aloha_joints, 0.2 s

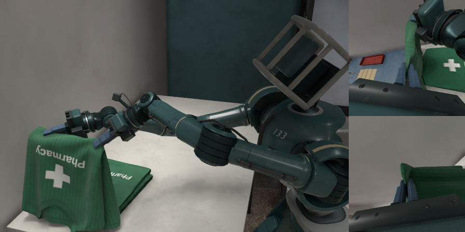R joints 72 7 -31 45 26 -30 86, 827 -137 1117, 96 23 -16, -11 -22 -97, 7. L joints 111 1 -101 69 -118 69 -144, 651 -50 1122, 80 -1 -60, -39 -76 -51, 8. Torso joints 364. Base. Camera 497 948 1658, -7 -91 -41, -100 8 -1
[1.942, 0.024, -1.767, 1.205, -2.051, 1.196, -2.514, 0.08, 1.259, 0.126, -0.542, 0.789, 0.459, -0.519, 1.503, 0.07, 0.364, 0.000, 0.000, 0.000]

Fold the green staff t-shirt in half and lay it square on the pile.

[1.932, -0.005, -1.769, 1.202, -2.054, 1.200, -2.491, 0.07, 1.217, 0.169, -0.540, 0.862, 0.474, -0.548, 1.491, 0.05, 0.364, 0.000, 0.000, 0.000]
